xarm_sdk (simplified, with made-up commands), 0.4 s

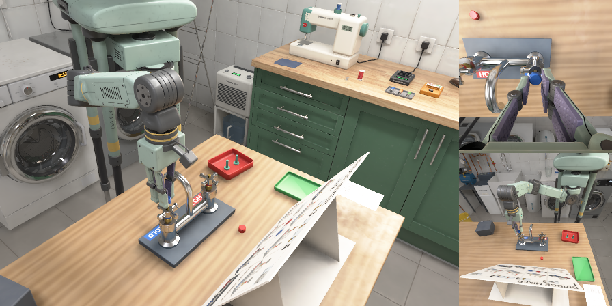R 748 -239 161, 1 -1 -100, 30 -95 1, 18. Base. Camera 1291 -498 681, -65 52 -56, 59 80 6
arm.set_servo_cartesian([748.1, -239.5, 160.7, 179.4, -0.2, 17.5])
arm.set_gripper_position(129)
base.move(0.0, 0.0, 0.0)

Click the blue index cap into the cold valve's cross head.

arm.set_servo_cartesian([748.5, -239.0, 151.4, 179.4, -0.2, 17.5])
arm.set_gripper_position(82)
base.move(-0.1, -0.1, 0.0)
